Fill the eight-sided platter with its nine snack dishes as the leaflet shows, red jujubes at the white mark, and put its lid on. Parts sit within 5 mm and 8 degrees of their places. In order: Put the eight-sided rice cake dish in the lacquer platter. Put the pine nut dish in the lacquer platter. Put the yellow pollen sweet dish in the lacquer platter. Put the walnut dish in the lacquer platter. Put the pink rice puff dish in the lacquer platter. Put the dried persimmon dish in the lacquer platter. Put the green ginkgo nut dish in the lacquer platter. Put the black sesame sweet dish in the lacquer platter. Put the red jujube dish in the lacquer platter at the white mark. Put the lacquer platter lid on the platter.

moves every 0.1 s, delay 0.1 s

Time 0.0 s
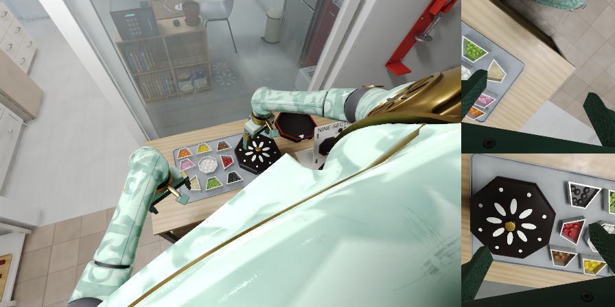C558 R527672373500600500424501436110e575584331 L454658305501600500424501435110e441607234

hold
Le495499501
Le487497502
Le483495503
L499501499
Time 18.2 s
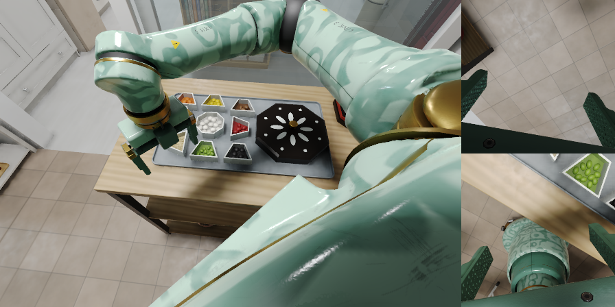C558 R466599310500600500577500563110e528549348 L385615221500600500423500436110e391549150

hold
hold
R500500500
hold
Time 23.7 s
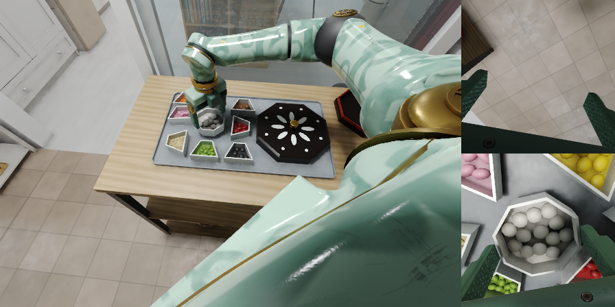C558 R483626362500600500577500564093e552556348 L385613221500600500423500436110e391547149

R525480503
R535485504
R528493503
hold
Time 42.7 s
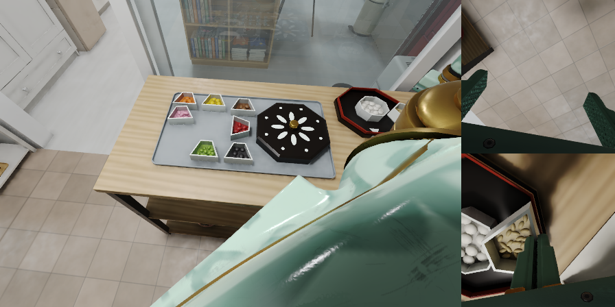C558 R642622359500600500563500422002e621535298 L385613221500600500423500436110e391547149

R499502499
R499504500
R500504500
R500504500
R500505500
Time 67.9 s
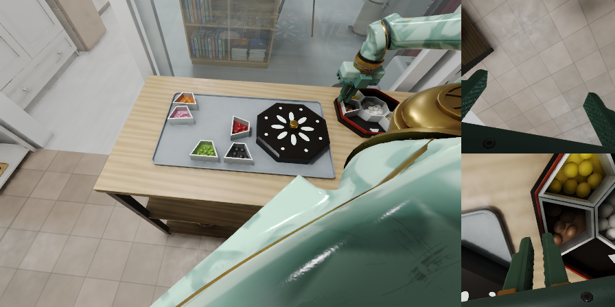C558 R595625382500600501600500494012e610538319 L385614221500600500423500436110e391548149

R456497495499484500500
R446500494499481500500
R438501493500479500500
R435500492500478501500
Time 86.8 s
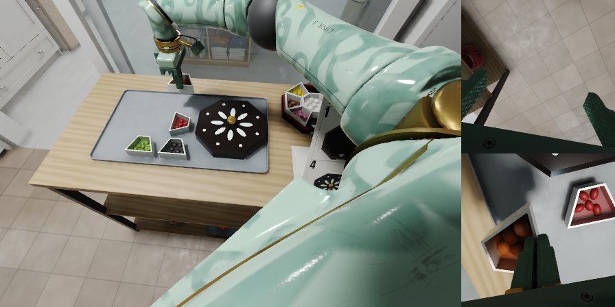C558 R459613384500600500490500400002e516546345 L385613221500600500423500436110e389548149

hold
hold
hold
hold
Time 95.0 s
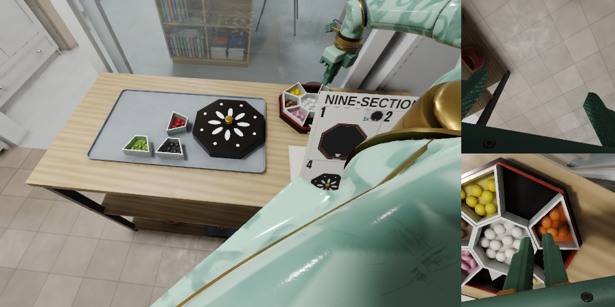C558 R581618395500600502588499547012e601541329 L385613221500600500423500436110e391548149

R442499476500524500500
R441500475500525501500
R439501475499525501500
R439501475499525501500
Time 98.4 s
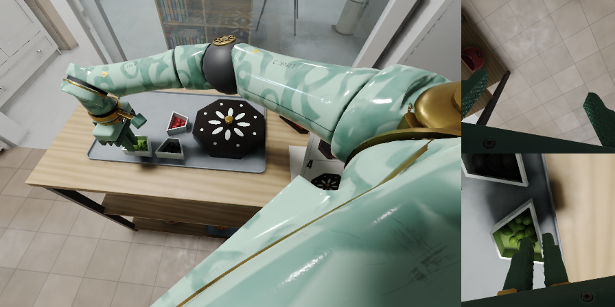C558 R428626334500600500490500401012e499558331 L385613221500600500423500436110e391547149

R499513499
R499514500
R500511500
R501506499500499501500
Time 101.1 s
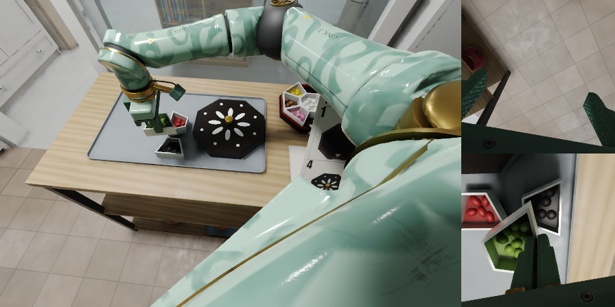C558 R453614341499600501513501401002e525550346 L385613221500600500423500436110e391547149

R564501517500484499500
R564501517500484499500
R563500517500483499500
R563500517500483499500
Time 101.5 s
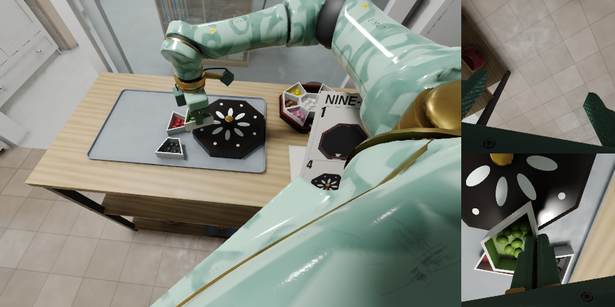C558 R477614348499600501533501406002e552547349 L385613221500600500423500436110e391547149

R563501517500484499500e556488487
R563501517500484499500
R563500517500484500500
R564501517499484499500
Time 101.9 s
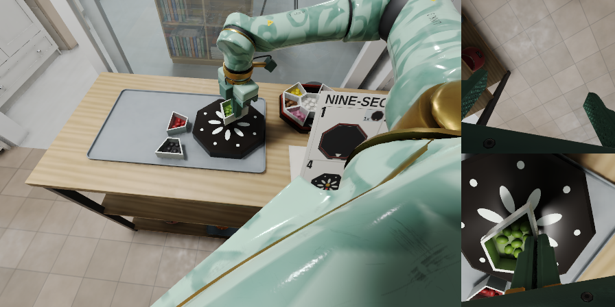C558 R507614356499600501558501419002e577543344 L385613221500600500423500436110e391547149

R563501517500484499500
R562500517500484499500
R562500517500484500500
R562500518500484500500
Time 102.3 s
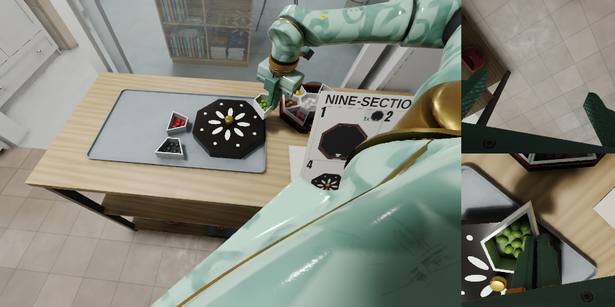C558 R534614363500600501576501435002e597541331 L385613221500600500423500436110e391547149

R563501517501484499500
R563501517501483499500
R562500517500483500500
R561500517500484500500e514499481
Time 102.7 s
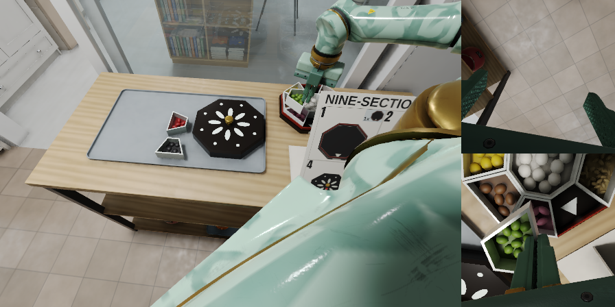C558 R562614370500600501590501455002e609539319 L385613221500600500423500436110e391547149

R559501516501485499500
R555502515501486499500
R546506513501488499500
R536510511501490500500
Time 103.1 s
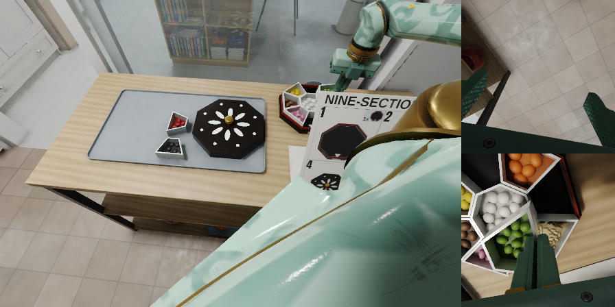C558 R587614377500600501597501477002e613538313 L385613221500600500423500436110e391547149

R526514508500493500500
R517515505500495499500
R509512502
R503509500
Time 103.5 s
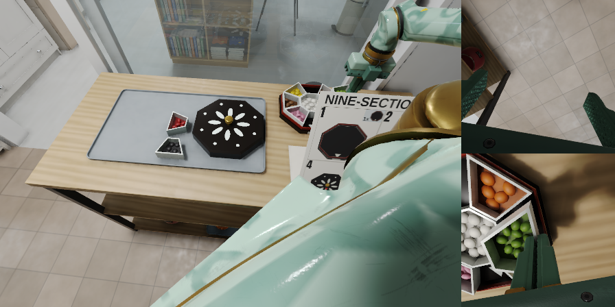C558 R599620381500600501599500488002e613539314 L385613221500600500423500436110e391547149

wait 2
R500500500
hold
R500501500
R500503500
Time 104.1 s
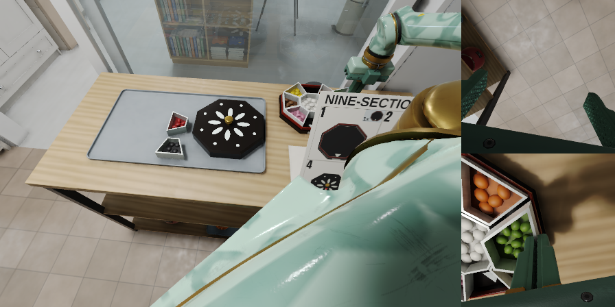C558 R600622381500600501599500489002e612539315 L385613221500600500423500436110e391547149

R500505500501499501500
R500506500
R500505500
R499505500
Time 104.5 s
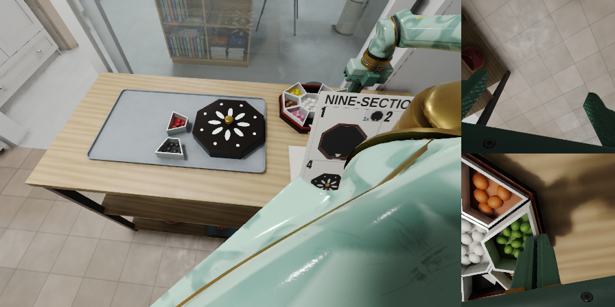C558 R600624381500600502599501489002e612539315 L385613221500600500423500436110e391547149

R498505500
R498505500
R498505500
R499506499
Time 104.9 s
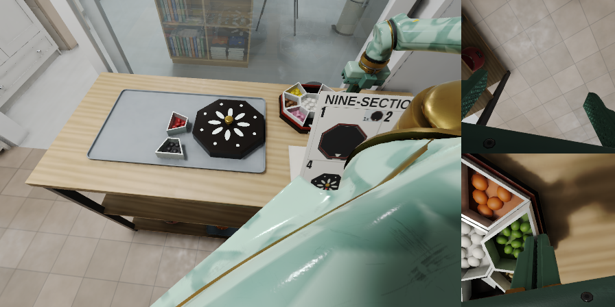C558 R600626381500600502599501489002e611540316 L385613221500600500423500436110e391547149

R500506499
R500506500
R501505500
R501505500
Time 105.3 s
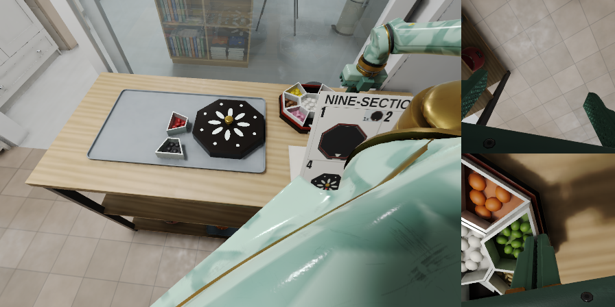C558 R599628381499600502599501490002e611540317 L385613221500600500423500436110e391547149

R501506499
R500506499
R500506500
R500505500
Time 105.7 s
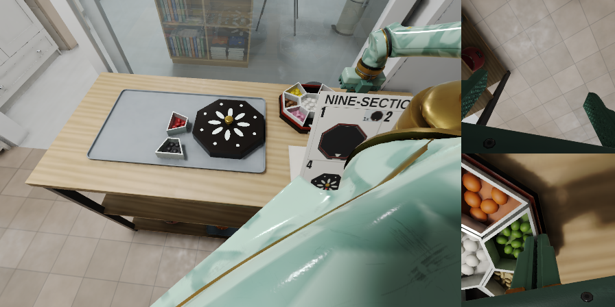C558 R600631381500600502599501489002e610540318 L385613221500600500423500436110e391547149

R500504499
hold
R500501500
hold
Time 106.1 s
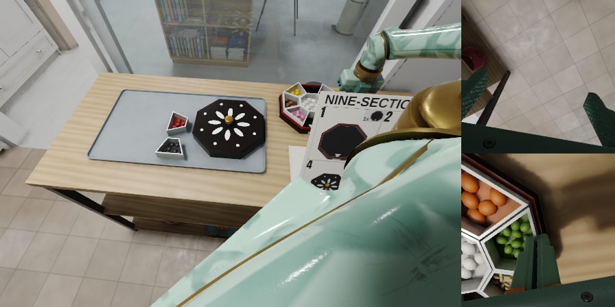C558 R599632381500600502599501490002e610541319 L385613221500600500423500436110e391547149

hold
R500501500500500500510
hold
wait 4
R501496500
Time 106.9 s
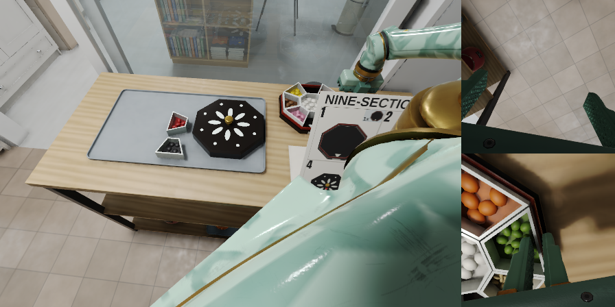C558 R599632381500600501599501490012e609541319 L385613221500600500423500436110e391547149

R500492500
R499487499e506500493
R497483499e507501491
R491480497500497500500
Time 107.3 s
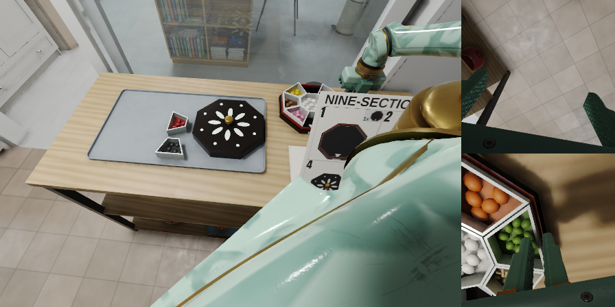C558 R599629381500600502599500490012e611540317 L385613221500600500423500436110e391547149

R482479494500494500500
R472482490500491500500
R462486487500489500500
R452492483499486500500
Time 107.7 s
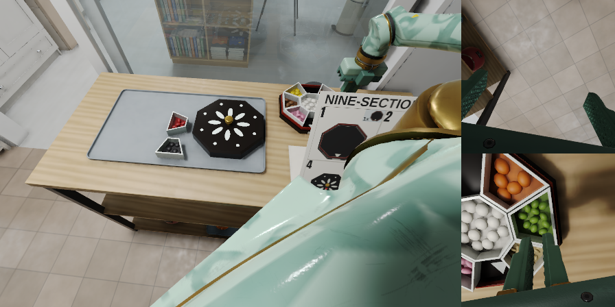C558 R592620379500600502600501498012e613539313 L385613221500600500423500436110e391547149

R444496480499482500500
R439499479500481500500
R438501478499481500500
R438501478499480500500
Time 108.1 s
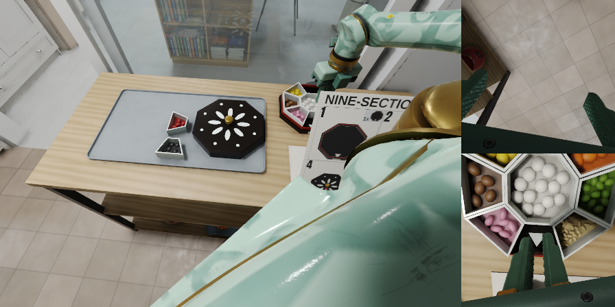C558 R569618371500600502598500522012e611538316 L385613221500600500423500436110e391547149

R437501478499480501500
R437500478500481501500
R437500478500481500500
R438501478499481500500e462507532
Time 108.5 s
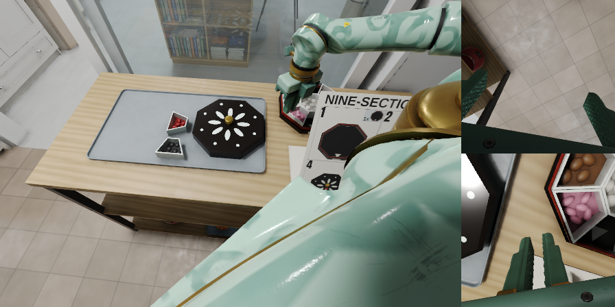C558 R541618362500600502587500549012e602541327 L385613221500600500423500436110e391547149

R438501478499480500500e456504532
R437500479500480501500
R437500479500481501500
R438500478500481500500
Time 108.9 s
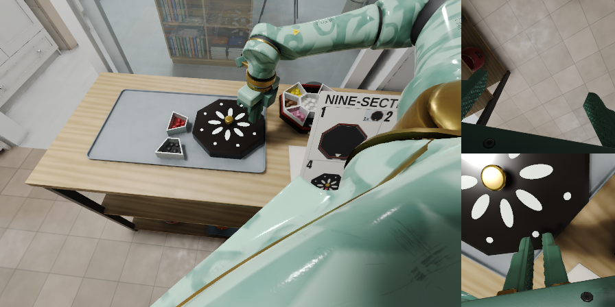C558 R514618352500600501569499573012e583544341 L385613221500600500423500436110e391547149

R438501478499481500500
R438500479499481501500
R438500479500480501500
R440500479500481501500
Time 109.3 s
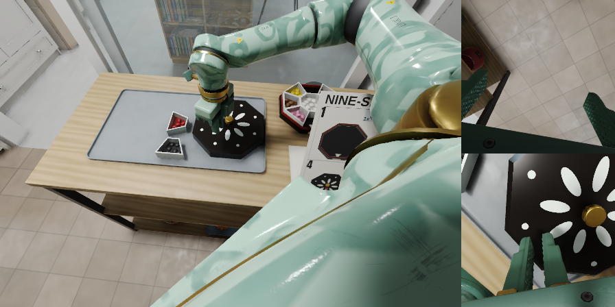C558 R487618343500600500545500589012e557546349 L385613221500600500423500436110e391547149

R443502480500483501500
R452505484500485501500
R462510487500488501500
R473514491500492501500
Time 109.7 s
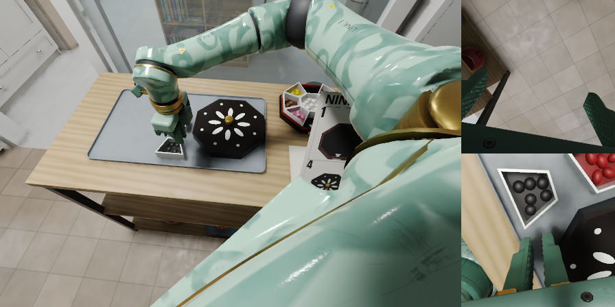C558 R463619335500600500520500598012e532548348 L385613221500600500423500436110e391547149

R482515495500494501500
R491513498
R497510500
R500506500
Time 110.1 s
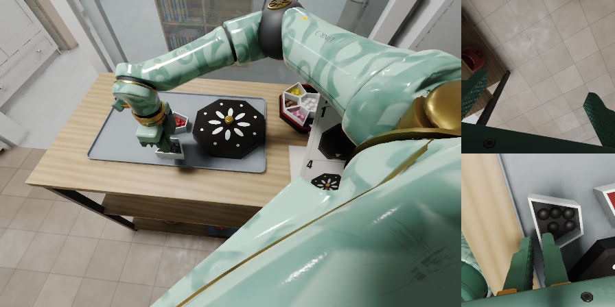C558 R454624332500600500511500599012e523551345 L385613221500600500423500436110e391547149

hold
hold
hold
R500505500
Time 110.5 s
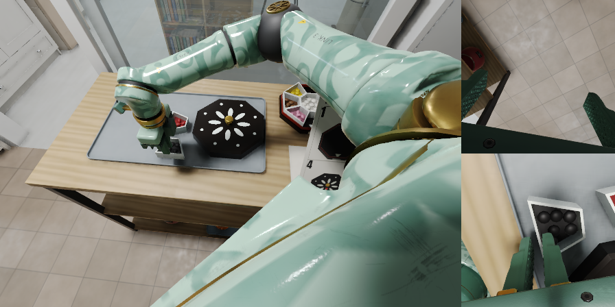C558 R454626332500600500511500599012e522552345 L385613221500600500423500436110e391547149

R499510500500499500500
R499513500
R499514500
R500511500
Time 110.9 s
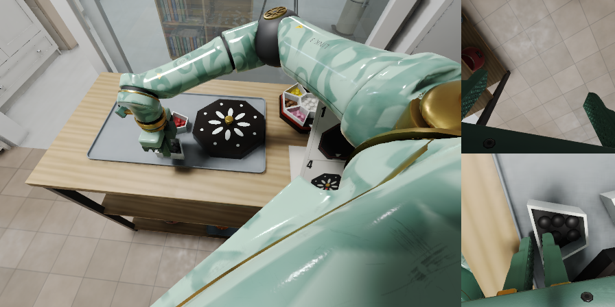C558 R453630332500600500510500600012e522554344 L385613221500600500423500436110e391547149

R501507500
R501503500500500500500
hold
R500500500
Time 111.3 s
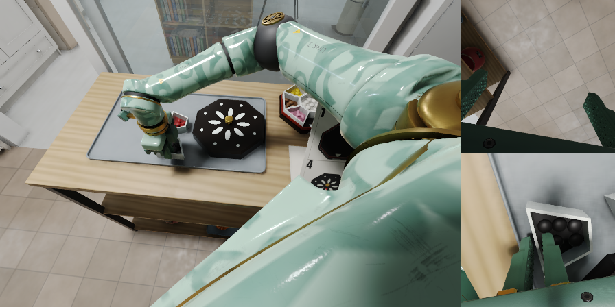C558 R453633332500600500510500600012e521556344 L385613221500600500423500436110e391547149

R500500500500500500488
hold
hold
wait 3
R500497500
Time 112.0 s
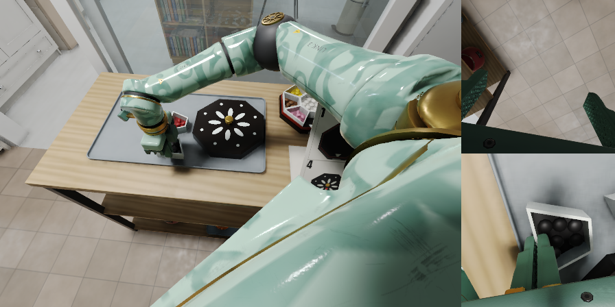C558 R453632332500600500510500600002e521556344 L385613221500600500423500436110e391547149

R500492500
R500486500
R501482500
R502479500500501500500
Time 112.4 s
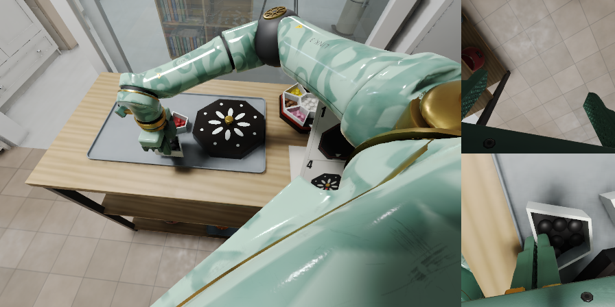C558 R453629332500600500510500600002e522554344 L385613221500600500423500436110e391547149

R504477502500503500500
R510477506500507500500
R516478510500511500500
R524483515500517500500
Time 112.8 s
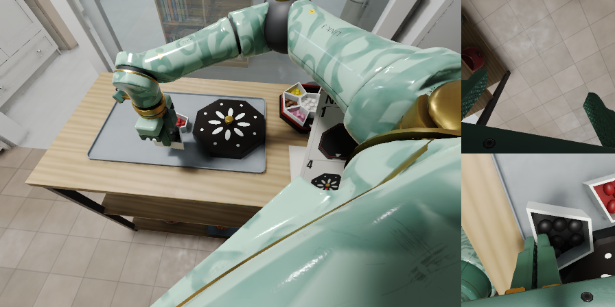C558 R456618334499600500517500598002e525548346 L385613221500600500423500436110e391547149

R531489519500523499500
R538494524500528499500
R544498528500532500500
R548500530500534500500
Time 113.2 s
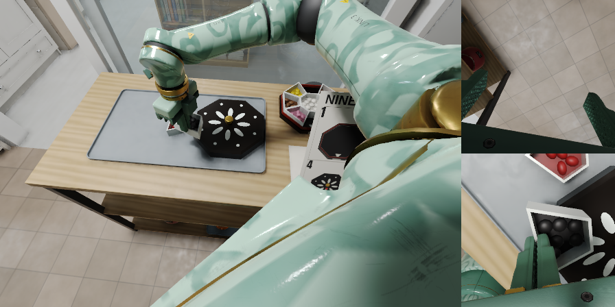C558 R470614343499600500552500586002e539546349 L385613221500600500423500436110e391547149

R548501530500535499500
R548500530500536499500
R548501530500535500500e545497492
R548500531501535500500e542496490
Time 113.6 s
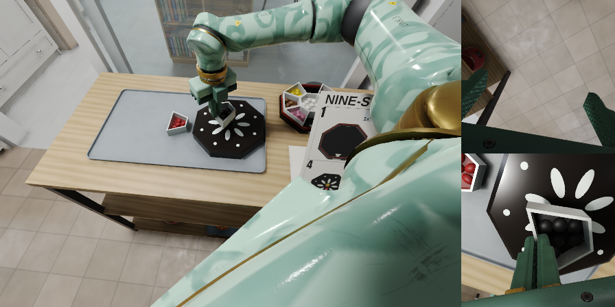C558 R491614356499600500588501547002e560546349 L385613221500600500423500436110e391547149

R548500531501535499500e537496489
R548501531500535499500
R548501531500535500500
R549500531500535500500
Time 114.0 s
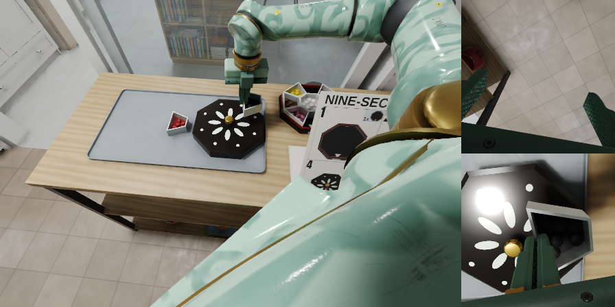C558 R512614370499600500600501496002e577545344 L385613221500600500423500436110e391547149

R549500531501536499500
R548500530501536499500
R548500531500535500500
R548500531500535500500
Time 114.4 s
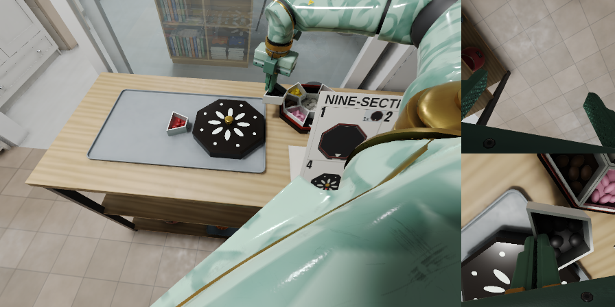C558 R533614383500600501583501445002e588544338 L385613221500600500423500436110e391547149

R548500531501535499500
R548501530501535499500
R548501530501535500500
R546501529501533500500
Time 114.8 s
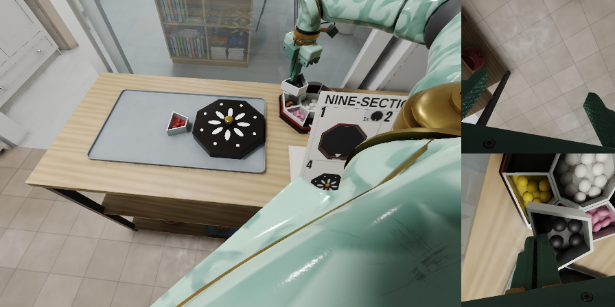C558 R555614396500600501543501410002e592544336 L385613221500600500423500436110e391547149

R542502527500531499500
R535505523500526499500
R527510519501521499500
R519513514501515499500
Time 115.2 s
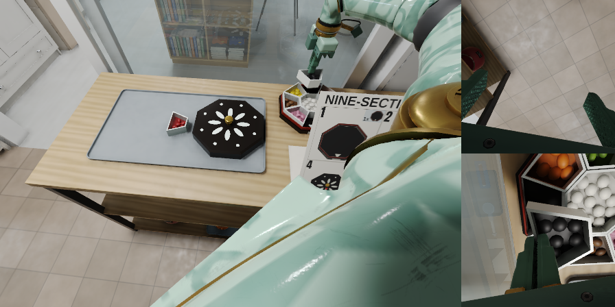C558 R572616407500600500501500400002e589545338 L385613221500600500423500436110e391547149

R512515509501509499500
R506513504500504500500
R502509501500501500500
hold
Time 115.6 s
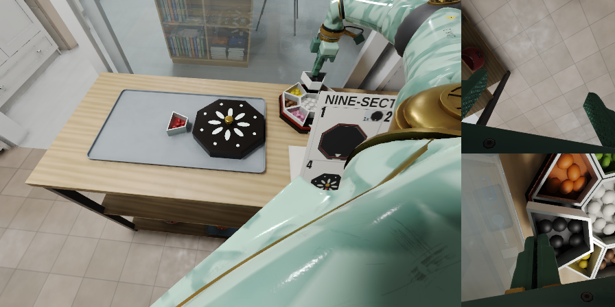C558 R577621410500600501489501401002e584549340 L385613221500600500423500436110e391547149

hold
R500501500
hold
hold
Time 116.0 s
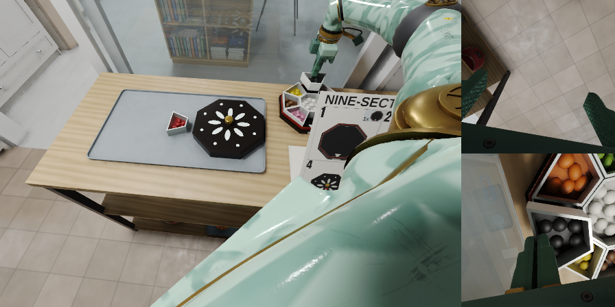C558 R577622411501600501489501401002e584549340 L385613221500600500423500436110e391548149

R500500499
R500502499
R500504499
R499505499500500501500
R499505499
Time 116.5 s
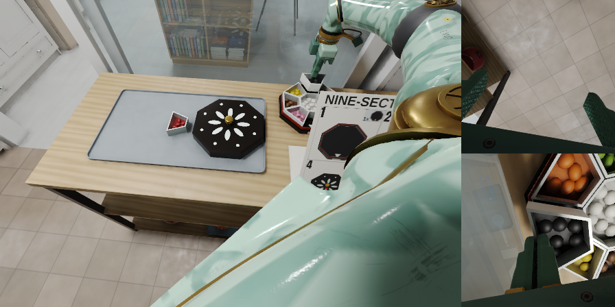C558 R576623410501600501489501401002e583550340 L385613221500600500423500436110e391548149

R500505498
R500506498
R500506498
R500505498
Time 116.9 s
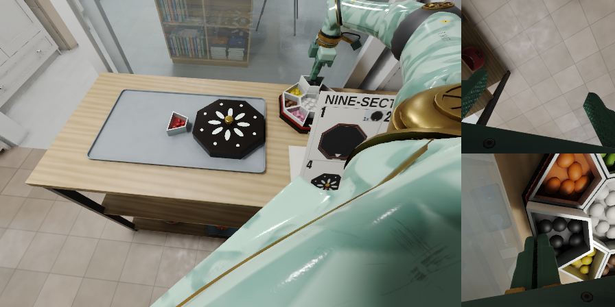C558 R576625410500600501489501401002e583550340 L385613221500600500423500436110e391548149

R500505499
R500505499
R500506500
R500506500
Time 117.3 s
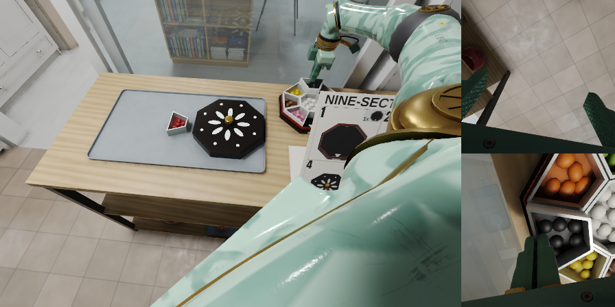C558 R576627410500600501489501401002e583551340 L385613221500600500423500436110e391548149

R500506500
R501505500
R500505500
R500506500
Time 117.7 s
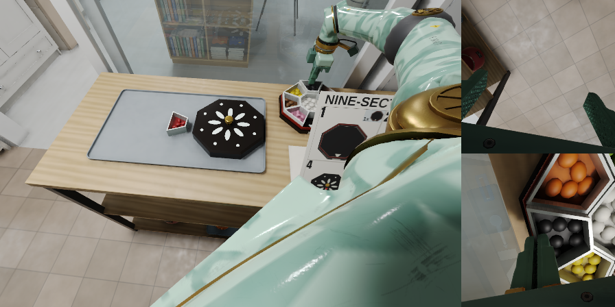C558 R576630410500600501489501401002e582553340 L385613221500600500423500436110e391548149

R500505500
R500504500
hold
hold
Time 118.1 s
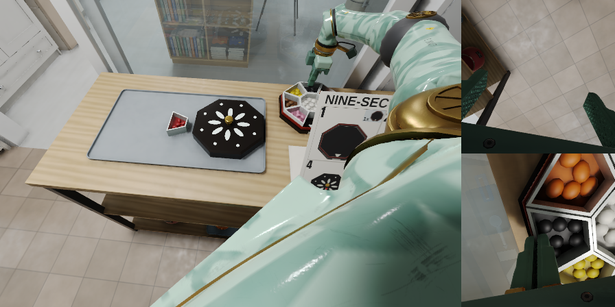C558 R576632410500600501489501401002e581554341 L385613221500600500423500436110e391547149

hold
R501501499500500500510
hold
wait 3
R500500500
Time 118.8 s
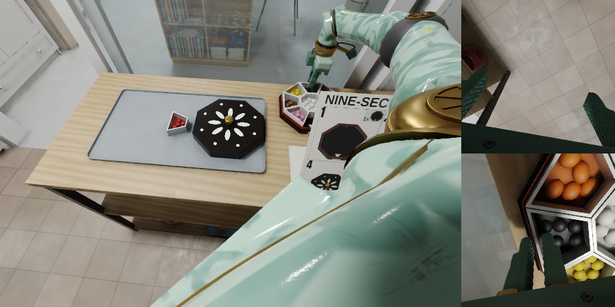C558 R576632410500600501489501401012e581554341 L385613221500600500423500436110e391548149

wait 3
R500497500
R500493500
R498489499500499500500e505490499
R495486498500498500500
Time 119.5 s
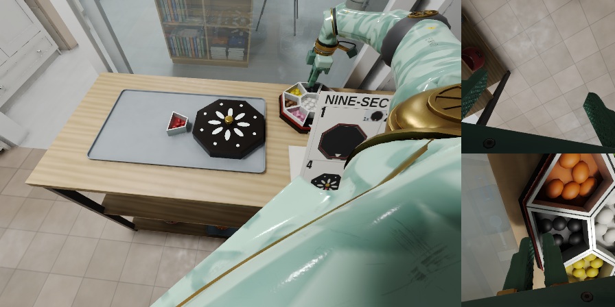C558 R576631410500600501489501401012e581553341 L385613221500600500423500436110e391548149

R488485495500496500500
R480487492500493500500
R470492488500489500500
R460497485500486500500
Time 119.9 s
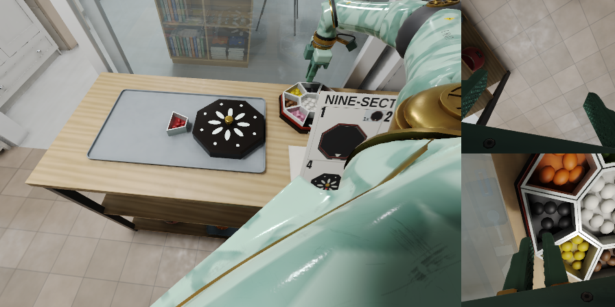C558 R572625408500600501494501400012e585549339 L385613221500600500423500436110e391548149

R451499482500482500500
R444500479499480500500
R441501478499479500500
R440501477500478500500
